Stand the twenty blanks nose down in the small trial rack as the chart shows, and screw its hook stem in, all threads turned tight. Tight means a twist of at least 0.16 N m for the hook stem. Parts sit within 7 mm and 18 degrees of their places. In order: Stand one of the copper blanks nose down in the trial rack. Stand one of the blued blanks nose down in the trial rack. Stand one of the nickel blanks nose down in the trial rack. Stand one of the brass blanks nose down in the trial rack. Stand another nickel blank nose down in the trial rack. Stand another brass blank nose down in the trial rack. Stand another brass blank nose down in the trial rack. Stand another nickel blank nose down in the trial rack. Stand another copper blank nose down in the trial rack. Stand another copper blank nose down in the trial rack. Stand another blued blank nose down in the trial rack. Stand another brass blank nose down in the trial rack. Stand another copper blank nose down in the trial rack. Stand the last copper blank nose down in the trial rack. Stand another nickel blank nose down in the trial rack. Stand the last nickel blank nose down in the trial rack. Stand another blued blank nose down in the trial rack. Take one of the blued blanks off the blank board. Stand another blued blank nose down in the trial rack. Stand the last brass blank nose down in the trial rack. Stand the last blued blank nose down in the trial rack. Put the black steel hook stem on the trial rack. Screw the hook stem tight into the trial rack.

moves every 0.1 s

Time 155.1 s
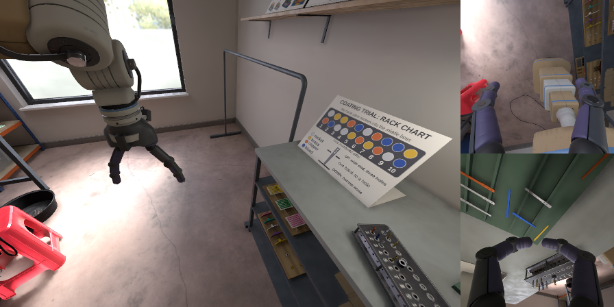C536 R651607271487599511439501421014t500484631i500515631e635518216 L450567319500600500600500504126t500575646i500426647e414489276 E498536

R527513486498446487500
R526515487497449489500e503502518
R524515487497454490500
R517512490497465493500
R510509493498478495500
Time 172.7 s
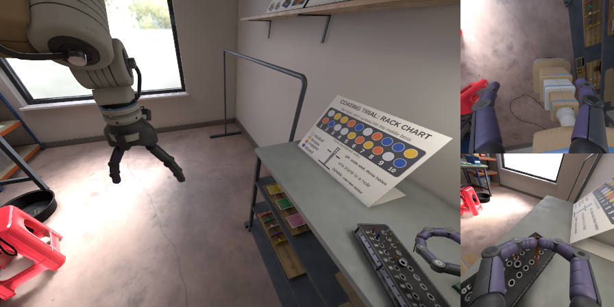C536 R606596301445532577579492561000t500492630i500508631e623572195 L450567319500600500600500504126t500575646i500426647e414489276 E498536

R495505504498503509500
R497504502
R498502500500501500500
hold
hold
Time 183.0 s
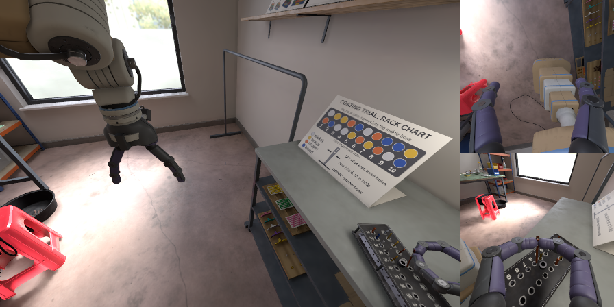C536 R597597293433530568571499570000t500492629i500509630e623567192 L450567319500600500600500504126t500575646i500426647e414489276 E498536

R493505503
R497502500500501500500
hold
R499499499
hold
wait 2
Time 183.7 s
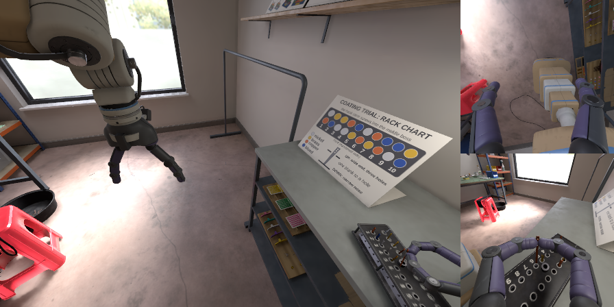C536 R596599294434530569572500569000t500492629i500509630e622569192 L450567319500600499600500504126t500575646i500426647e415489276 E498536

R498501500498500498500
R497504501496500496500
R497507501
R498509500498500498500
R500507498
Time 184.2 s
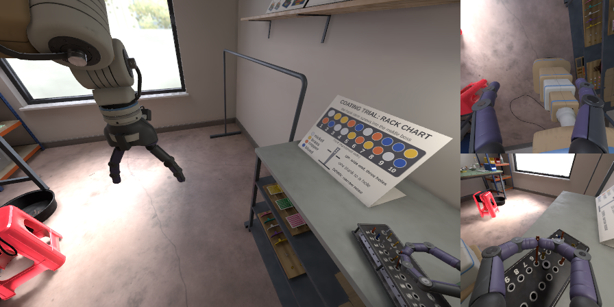C536 R596603294435535567572500569000t500492629i500509630e623568193 L450567319500600499600500504126t500575646i500426647e415489276 E498536

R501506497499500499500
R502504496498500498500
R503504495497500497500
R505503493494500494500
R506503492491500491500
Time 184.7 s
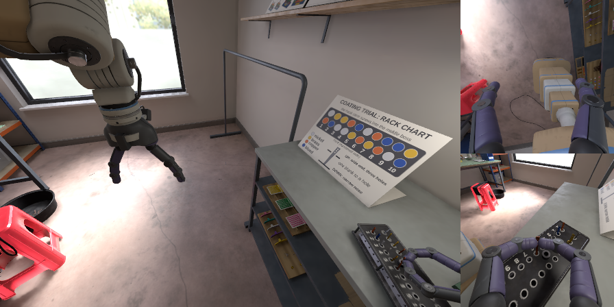C536 R598606292438544565572500569000t500492629i500509630e625566193 L450567319500600499600500504126t500575646i500426647e414489276 E498536

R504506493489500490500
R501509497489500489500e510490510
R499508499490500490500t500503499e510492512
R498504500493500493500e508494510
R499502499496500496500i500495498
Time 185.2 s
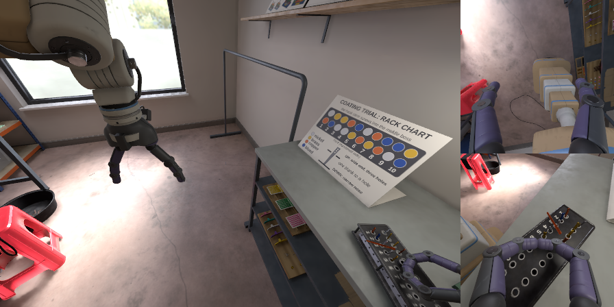C536 R599611291446563556572500569000t500494629i500506629e629560197 L450567319500600499600500504126t500575646i500426647e414489276 E498536

R499500499
Rt500504498i500494497
Ri500494497
Rt500502500i500497499
R500496499t500499500i500499499
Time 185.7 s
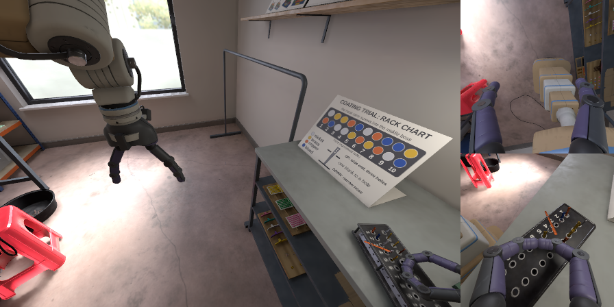C536 R599611291447564555572500569000t500494629i500506630e629560197 L450566319500600499600500504126t500575646i500426647e414489276 E498536

R500493498t500495500i500504500
R499488498501498497500t500491501i500508501
R499483500503494493500t500492501i500508501
R499482503507486486500
R498483506511477478500t500499500
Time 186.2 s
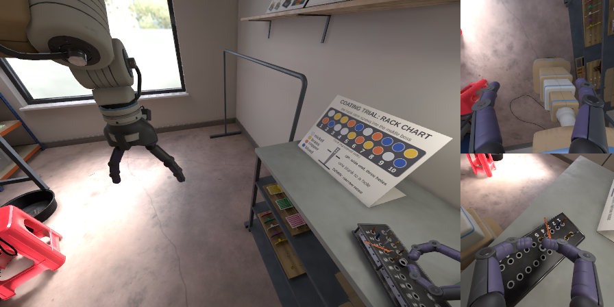C536 R599604292449568553560484579013t500484630i500515630e631557199 L450566319500600499600500504126t500575646i500426647e414489276 E498536

R497485509513469471500e515484526
R496488511514465469500e516484533
R495490512514462468500e515484537
R495492510512461469500
R496494510511459471500
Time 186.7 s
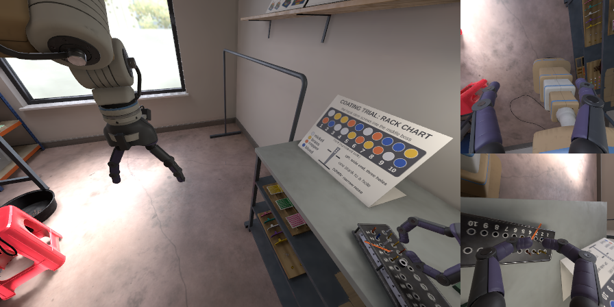C536 R598600297460583540480450584014t500485630i500515630e638548215 L450566319500600499600500504126t500575646i500426647e414489276 E498536

R496496510510458472500
R495498510509457474500
R494499510508455474500
R495500509506455476500
R495501508504455478500
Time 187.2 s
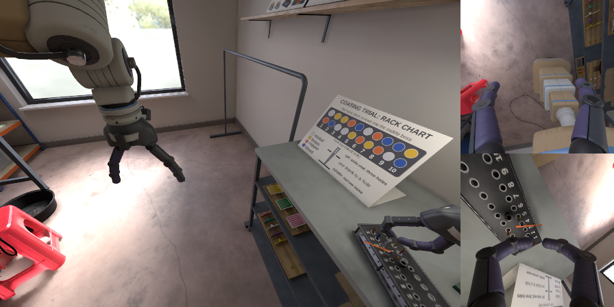C536 R596600302474593525409467527014t500485630i500515630e640539237 L450566319500600500600500504126t500575646i500426647e414489276 E498536

R494502508503453480500
R493502507502453481500e491487540
R493503505500452483500e489483538
R492503504499451484500e485478537
R492504503498452486500e482473534
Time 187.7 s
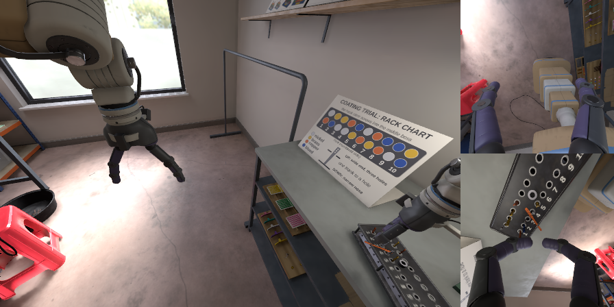C536 R593603305489599510418497443014t500485630i500515630e635531257 L450566319500600500600500504126t500575646i500426647e414489276 E498536

R491504502496452487500e479468533
R493506501496459490500e478471528
R494509499496468493500e482483522
R497509499498481496500e489495514
R498508499499492499500
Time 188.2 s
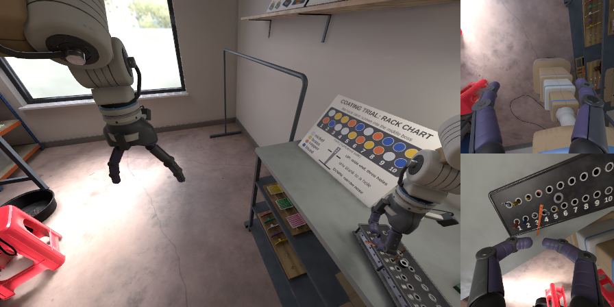C536 R591608306500600500463500407014t500485630i500515630e626520269 L450566319500600499600500504126t500575646i500426647e415489275 E498536

R499504498500498500500
R498501498
R498500499
hold
hold
hold
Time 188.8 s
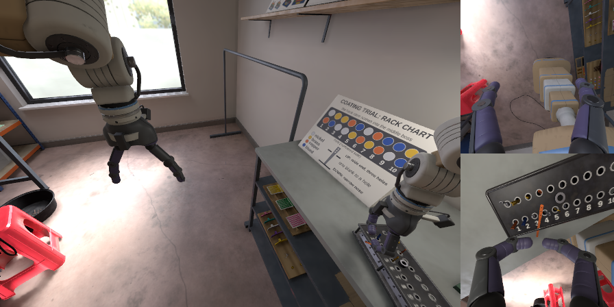C536 R591609306500600500464500407014t500485630i500515630e626521270 L450566319500600499600500504126t500575646i500426647e415489275 E498536

R500501498
R500505498
R499509498
R499511498
R499509499500500500500
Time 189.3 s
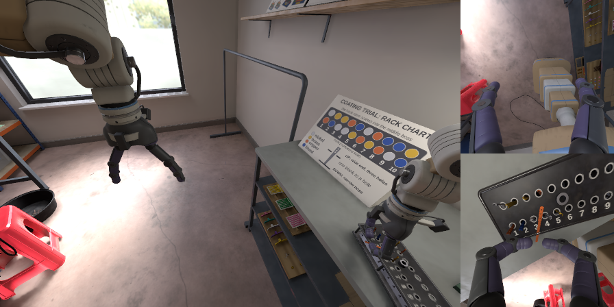C536 R591614305500600500464500407014t500485630i500515630e626523271 L450566319500600499600500504126t500575646i500426647e415489275 E498536

R499506499
hold
hold
hold
hold
Rt500505500i500495500
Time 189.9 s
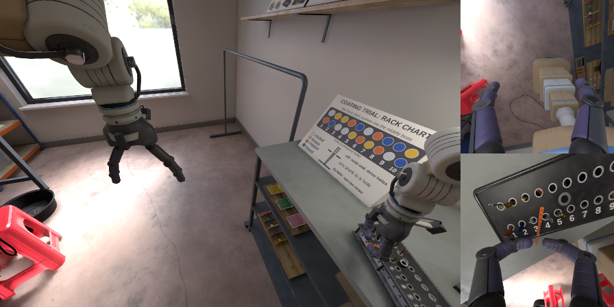C536 R591615305500600500464500407014t500485630i500515630e626524271 L450566319500600499600500504126t500575646i500426647e415489275 E498536

hold
Rt500505500i500495500
Rt500503500i500495500
Rt500503500i500495500
Rt500503500i500495500
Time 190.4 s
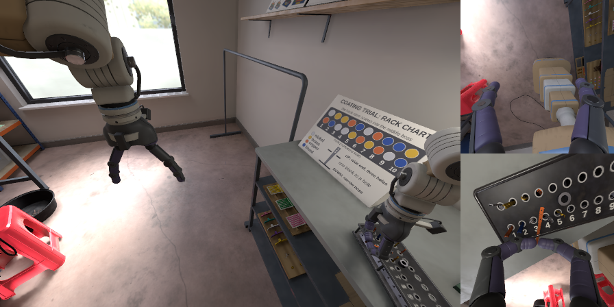C536 R591615305500600500464500407000t500491630i500508631e626524271 L450566319500600499600500504126t500575646i500426647e415489275 E498536

Rt500504500i500496500
Rt500500499i500498498
Rt500502497i500494495
Rt500504496i500491494
R499498499i500493495
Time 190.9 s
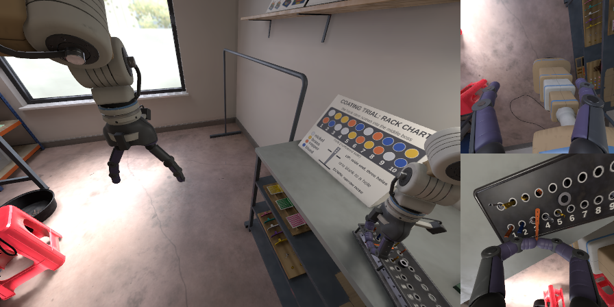C536 R591615305500600500464500407000t500491630i500507630e626524271 L450566319500600499600500504126t500575646i500426647e415489275 E498536

R499496499i500492496
R499492499
R500489499
R500486499
R499485499
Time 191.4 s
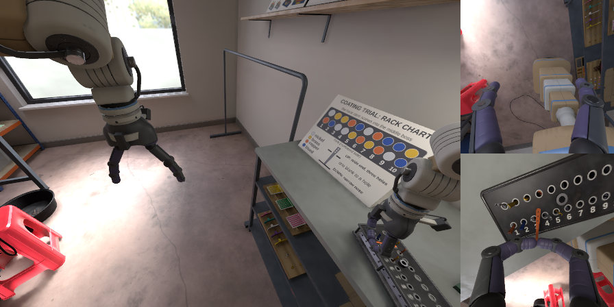C536 R591611306500600500464500407000t500491630i500507631e626522270 L450566319500600499600500504126t500575646i500426647e415489275 E498536

R499485498
R499484498
R499485499
R499489499
R499494499
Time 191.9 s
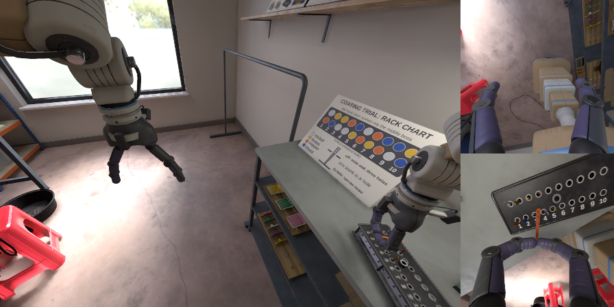C536 R591604305500600500463500407000t500491630i500507631e626520269 L450566319500600499600500504126t500575646i500426647e415489276 E498536

R499496499
hold
hold
hold
R500495497503500503500
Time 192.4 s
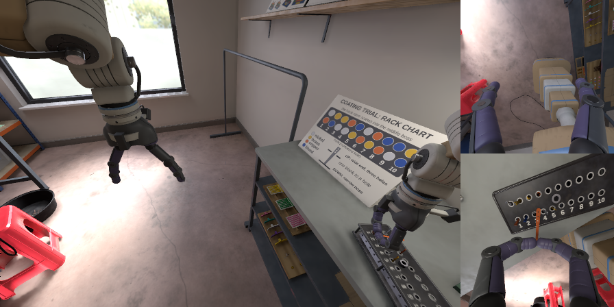C536 R591604305500600500464500407000t500491630i500507631e626519269 L450566319500600499600500504126t500575646i500426647e415489275 E498536

R502491496507500506500
R506486493513500511500
R508483491517500514500
R507487491514501512500
R505492492508502508500
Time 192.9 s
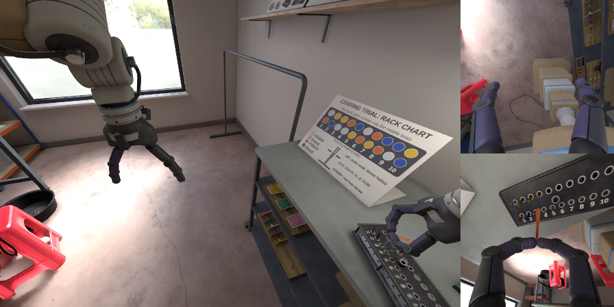C536 R594598303480595523461514409000t500491630i500507631e638532247 L450566319500600500600500504126t500575646i500426647e414489276 E498536

R504494493504502505500
R503494493504502505500
R502495492504502506500
R506494488504504506500e502511474 Le501500501
R516495476501511506500e501508460
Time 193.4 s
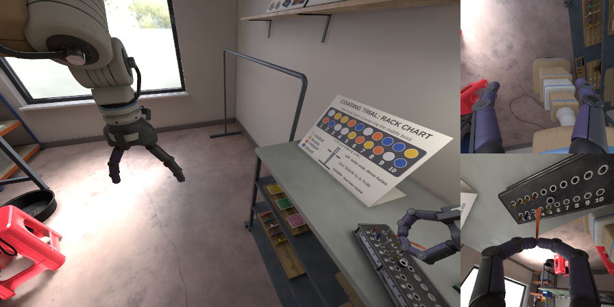C536 R597596298472591531454515412000t500491630i500507631e640542234 L450566319500600500600500504126t500575646i500426647e414489276 E498536

R525497462497518506500e498505447
R527500457493520505500e495498450
R526504457490520502500e493489459
R523510462487517496500e494479476 Le503501501
R522516464484515492500e497474490
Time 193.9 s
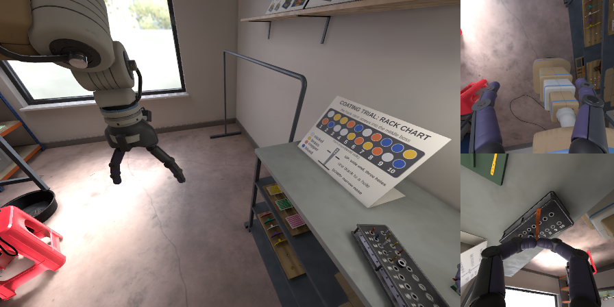C536 R611599277481595524427502432000t500491630i500507631e638539210 L450567319500600499600500504126t500575646i500426647e414489277 E498536

R520520466482514490500e500475503
R519520468483513489500e501476509
R515522473486510490500e501480514
R511524479489507492500i500492494e502485516
R506525487493504495500e503492515
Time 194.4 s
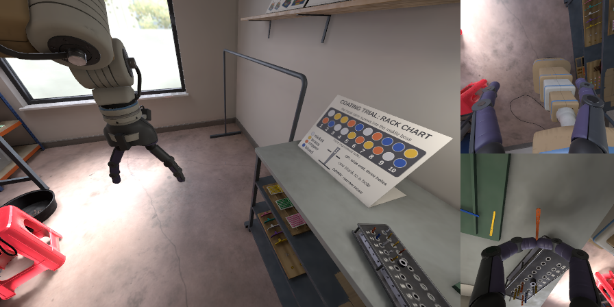C536 R621612263499600501415500447000t500491630i500507631e637527214 L450566319500600500600500504126t500575646i500426647e415489276 E498536

R502526494e502496514
R500524498
R499522499
R499518499
R500512499
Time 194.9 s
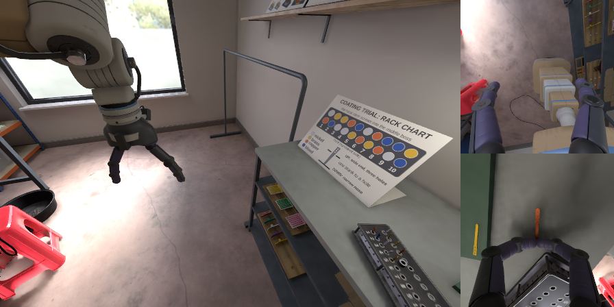C536 R621624262500600500415500448000t500491630i500507630e639528219 L450566319500600499600500504126t500575646i500426647e414489276 E498536

R499506499
R499503499
hold
hold
Ri500492495
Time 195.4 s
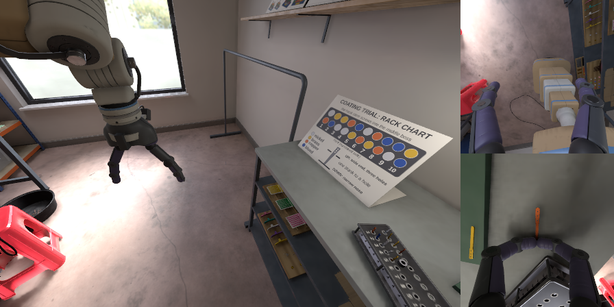C536 R621626262500600500415500448000t500491630i500507630e639528220 L450566319500600499600500504126t500575646i500426647e414489276 E498536

Rt500502499i500496498
Rt500499500i500501500
Rt500497500i500503500
Rt500495500i500505500
Rt500495500i500507500
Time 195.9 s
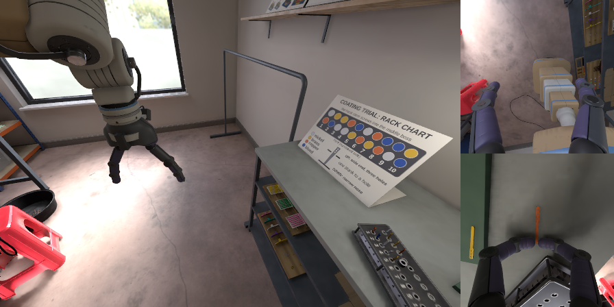C536 R621626262500600500415500448006t500488630i500510630e639528220 L450566319500600499600500504126t500575646i500426647e414489276 E498536

Rt500496500
hold
hold
R499497499i500501500
R499494499
R501490496
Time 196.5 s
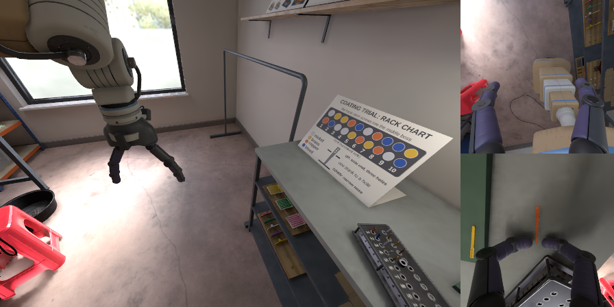C536 R621625262500600500415500448013t500485630i500514630e639528219 L450566319500600499600500504126t500575646i500426647e414489276 E498536

R504486491
R508487484
R511490478
R510495479
R507499487
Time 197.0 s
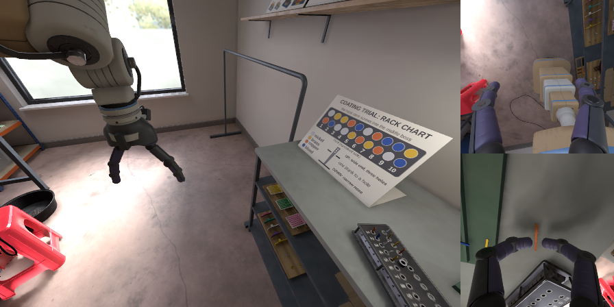C536 R626620254500600500415500448013t500484630i500515630e635522210 L450566319500600499600500504126t500575646i500426647e414489276 E498536

R503500494
R501499497
R500499498
hold
hold
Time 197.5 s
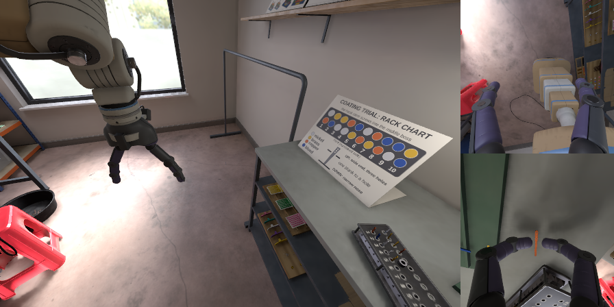C536 R627621253500600500415500448013t500484630i500515630e634521208 L450566319500600499600500504126t500575646i500426647e414489276 E498536

hold
R499502499
R500505498
R501509498
R501510498500501499500
R499508498e503508502
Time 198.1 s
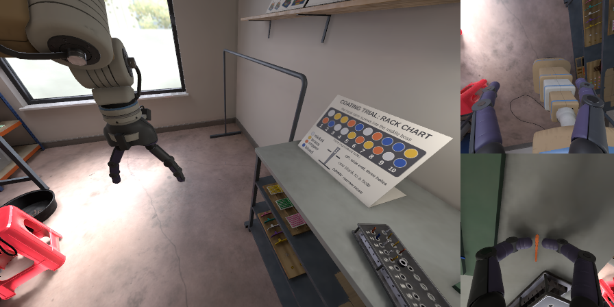C536 R627625252500600500415500448013t500484630i500515630e635523210 L450566319500600499600500504126t500575646i500426647e414489276 E498536

R499505499e502506502
R499502499e501503503
hold
hold
Rt500505501i500496501
Rt500505500
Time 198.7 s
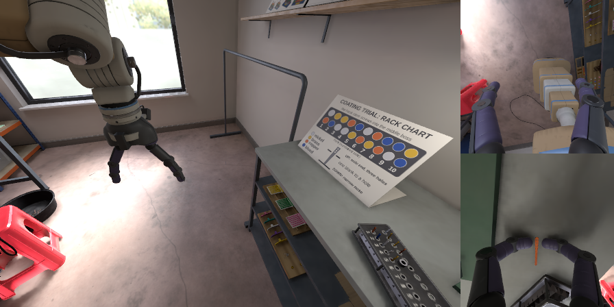C536 R628626252501600500414500448012t500486630i500514630e636524210 L450566319500600499600500504126t500575646i500426647e415489276 E498536

Ri500495500
Rt500503500i500495500
Rt500503500i500495500
Rt500503500i500496500
Rt500503500i500496500
Rt500500499i500498499
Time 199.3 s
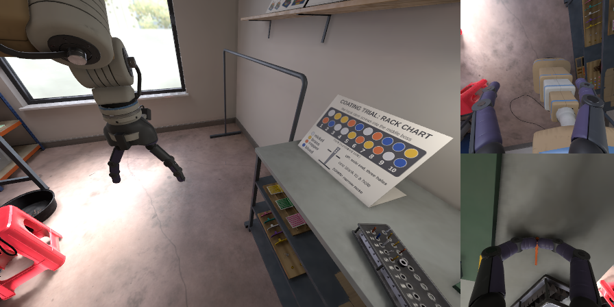C536 R628626252501600500414500448000t500491630i500508631e636524210 L450566319500600499600500504126t500575646i500426647e415489276 E498536

Rt500502498i500495497
Rt500504497i500492495
Ri500493496
R499497499i500492496
R499493499
R499488499t500505497
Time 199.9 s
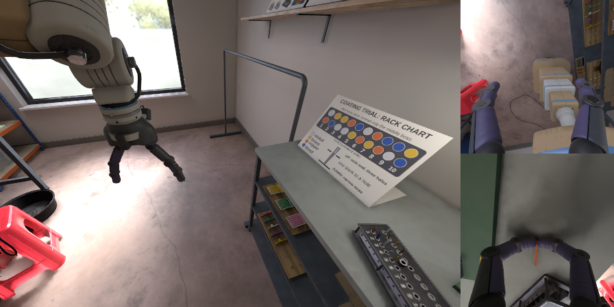C536 R627625252501600500414500448000t500491630i500507630e635523209 L450566319500600499600500504126t500575646i500426647e415489276 E498536

R499484499
R499482499
R499483500501502501500
R496483503502508503500
R493483508504515506500
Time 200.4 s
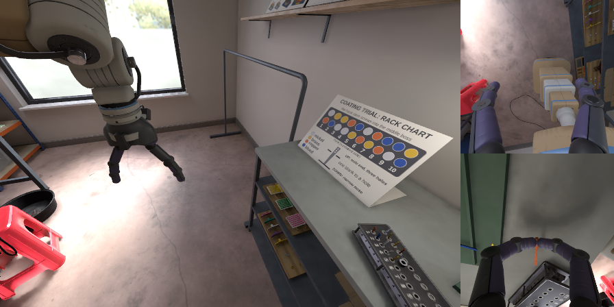C536 R627617253499600501412500453000t500491630i500507631e633520206 L450566319500600499600500504126t500575646i500426647e415489276 E498536

R489482514507526511500
R485480520509536516500e494504482
R483480522508541519500e494507482
R482480523507543522500e494510483
R482482523505541525500
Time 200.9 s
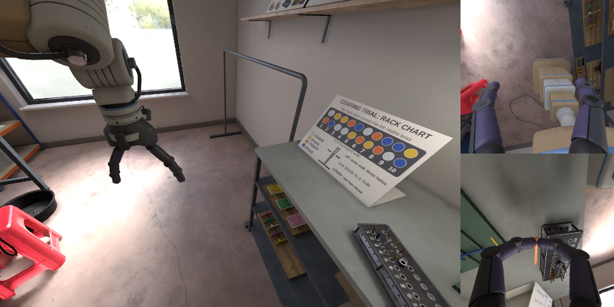C536 R619608264478595522404475513000t500491630i500507631e630522197 L450566319500600499600500504126t500575646i500426647e414489276 E498536

R482482524503540528500
R482484523501539530500
R483485522499537531500
R484486521497535533500
R484487520495533535500e499525494
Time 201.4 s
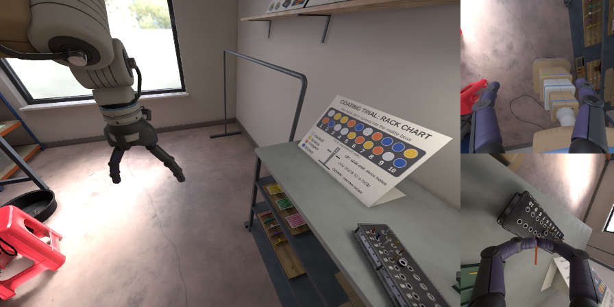C536 R609599277454576546460436566000t500491630i500507631e628530192 L450567319500600499600500504126t500575646i500426647e414489276 E498536

R485489519493531537500e499529496
R486491518491529539500
R487493516490526541500
R488495514489523541500
R489497512488520541500e496533499
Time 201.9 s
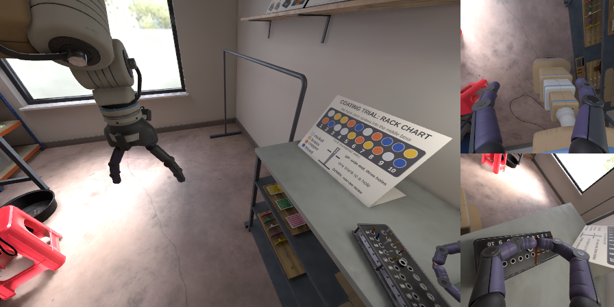C536 R602595288438546563543453577000t500491630i500507631e628545190 L450567319500600499600500504126t500575646i500426647e414489276 E498536

R491499510488516541500e495536501
R492503508490512534500
R492507507492508525500
R494507505495504515500
R496505503498502506500
